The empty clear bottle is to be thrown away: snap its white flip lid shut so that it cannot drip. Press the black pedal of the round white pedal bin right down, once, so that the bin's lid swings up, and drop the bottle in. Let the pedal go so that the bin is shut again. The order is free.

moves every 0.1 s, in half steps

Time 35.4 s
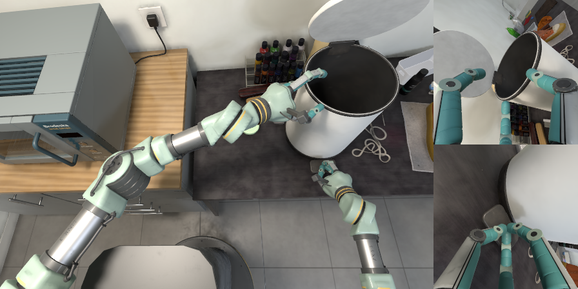C566 R578721320494563578584461538000t500495647i508506648m493506647e575673204 L547631343586520546532549419080t500549647i542476647m459476647e432631290

Rt500502501
Rt500498499
Rt500493500
Rt500493500
Rt500493499
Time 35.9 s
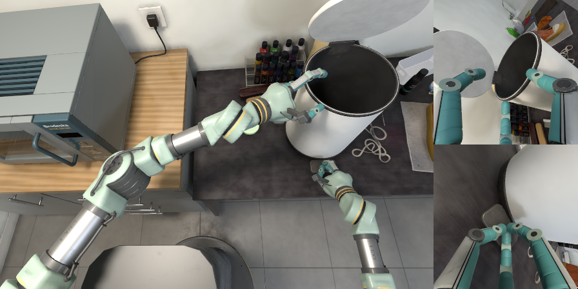C566 R579721320494563578584461538001t500493646i508505648m493505647e575673205 L548631343586520546532549419080t500549647i542476647m459476647e432631290

Rt500492499
Rt500493500
Rt500496502
Rt500500503 L490496493
Rt500506502 L479492486498500501500
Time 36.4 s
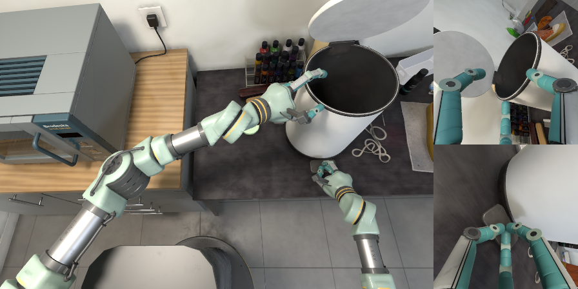C566 R578721320494563578584461538002t500490646i508504647m493504647e575673204 L547631342586521546532549419080t500549647i542476647m459476647e431631290

R498498497t500506501 L458488474494502502500
R499496498t500507501 L455486474
hold
Rt500502500
Rt500499499
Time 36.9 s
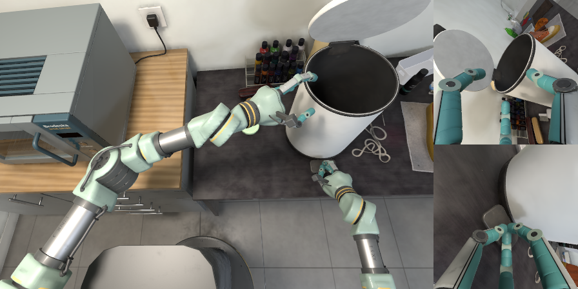C566 R578720320494563577584461538000t500495648i508506648m492506648e575673204 L541629339586522545531547417080t500549647i542476647m459476647e424632293

R499498498t500494499m501498499
Rt500493499
Rt500493499
R498496497t500492500
Rt500496501
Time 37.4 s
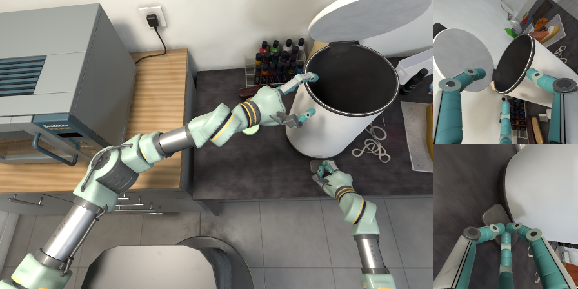C566 R579720320494563578584461538003t500489645i508504647m493505647e575673204 L541629339586523545531547417080t500549647i542476647m459476647e424632293

R498492497t500500501i500501500 L492496493498500501500
R496488498t500502501i501501500m499501500 L486496488496502501500
R499480498t500500501i502502500m498502500 L471494479490504503500
R499472498t500498500i504502500m496503500 L458492471484504505500
R498468497t500495500i505503500m496503500 L444490462479506509500
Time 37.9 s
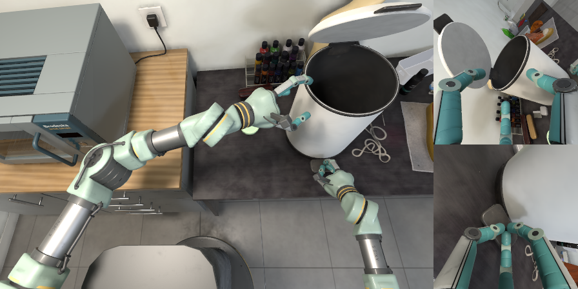C566 R579718320494563577584461538007t500489645i510506647m490506647e576671204 L537629336587527542529542414080t500549647i542476647m459476647e420631295

R496468498t500491501i507504500m493504500 L436490456476508511500
R498472497t500490501 L435490454476508511500
R498476497t500491501m496501500 L441490459478506511500
R499480496m498500500 L457492470483504508500
R498482497t500500501 L474494479
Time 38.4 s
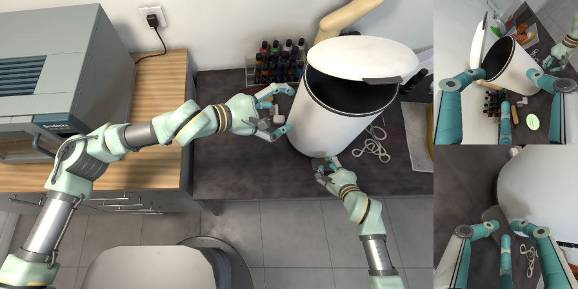C566 R579713319494563577584461538023t500478646i516509647m485509647e577668203 L525628328586539533522529407080t500549647i542476647m459476647e408625299

R499480496t500502500i500500499 L486496488494502502500
R497476492 L494496495
R497466482t500503500
R494454469
R490442450e506476452
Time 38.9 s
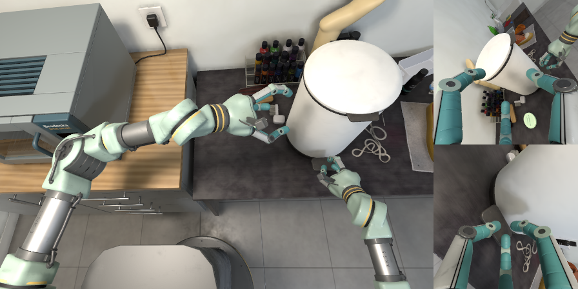C566 R578706316494563577584461538020t500482647i516509646m484509647e579665201 L524628327586540532521528406080t500549647i542476647m459476647e406624299

R486434432e503476438
R481434419
R480438417
R479448423
R480458435
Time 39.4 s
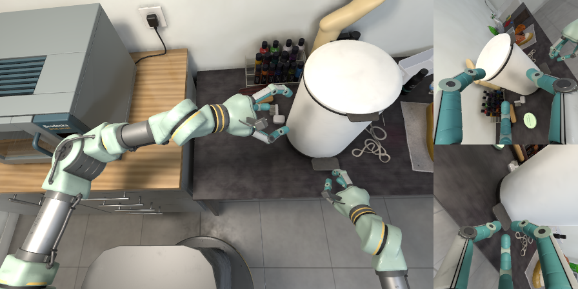C566 R575694300494563578584461538020t500482647i516509646m484509647e578661185 L524627327586540532521528406080t500549647i542476647m459476647e406624299

R486470452
R490480470
R493490485
R497494492
hold
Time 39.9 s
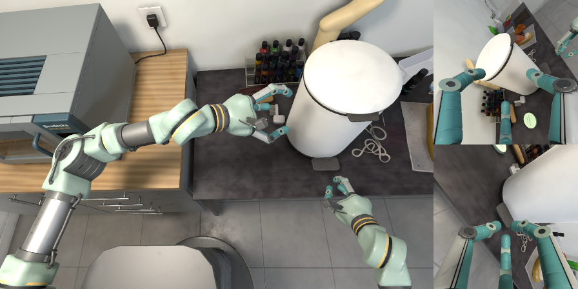C566 R574691295494563577584461538020t500482647i516509646m484509647e576660179 L524628327586540532521528406080t500549647i542476647m459476647e406624299

hold
hold
hold
hold
hold
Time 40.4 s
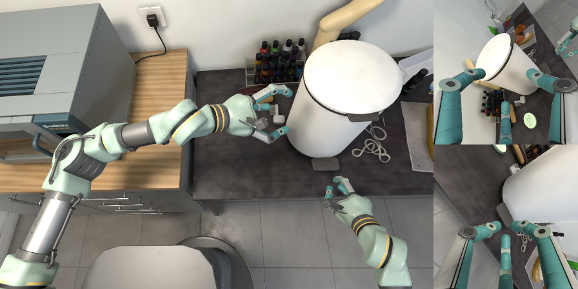C566 R574691295494563577584461538020t500482647i516509646m484509647e576660179 L524628327586540532521528406080t500549647i542476647m459476647e407624299

hold
hold
hold
hold
hold
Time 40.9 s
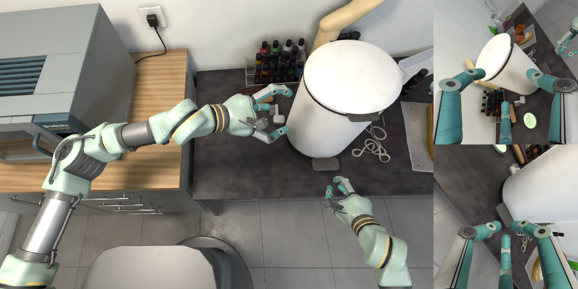C566 R574691295494563577584461538020t500482647i516509646m484509647e576660179 L524628327586540532521528406080t500549647i542476647m459476647e407624299

done
